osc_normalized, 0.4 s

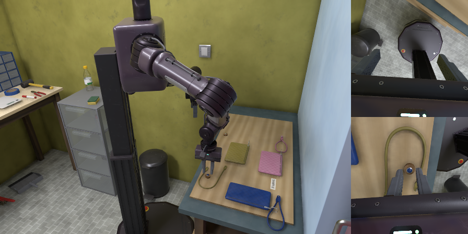R 296 -203 907, -1 -1 -100, -95 32 0, 24. L 271 143 1042, 0 0 -100, 0 -100 0, 110. Base. Camera 145 -1073 1650, 2 88 -47, 100 -4 -4

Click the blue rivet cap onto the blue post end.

[0.002, 0.009, -0.094, 0.003, -0.010, -0.001, 0.56, 0.000, 0.000, 0.000, 0.000, 0.000, 0.000, -1.00, 0.000, 0.000, 0.000]
